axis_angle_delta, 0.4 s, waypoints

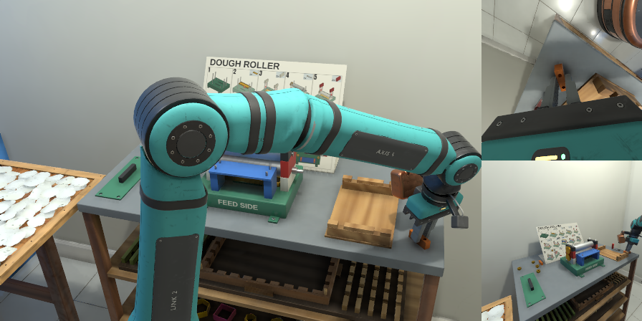R 308 -561 24, 19 8 -98, -40 92 0, 15. Base. Camera -545 -185 737, 86 1 -50, -2 -100 -5

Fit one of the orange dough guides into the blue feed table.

position: 0.1 0.1 1.3; gripper: 0.0
base: 0.0 0.0 0.0
